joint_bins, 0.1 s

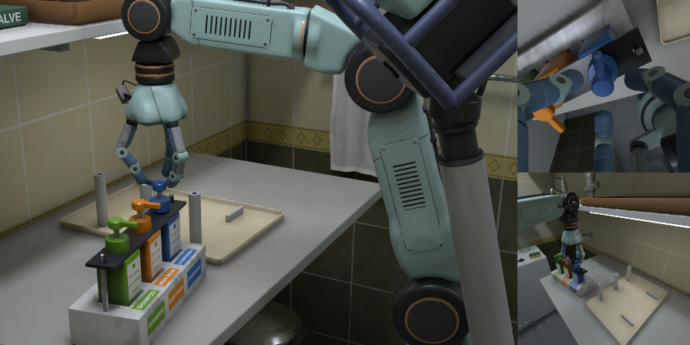R joints 9 -5 75 2 96 155, 418 -51 1048, 0 0 -100, -96 -29 0, 41, tips 0 -28 146, 25 14 147, -25 14 146. Torso joints 21. Base. Camera 207 1044 1428, 5 -95 -32, -100 -5 0

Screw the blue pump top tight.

128 128 127 128 128 91 75 128 128 128 128 128 128 128 128 128 128 128 128 128
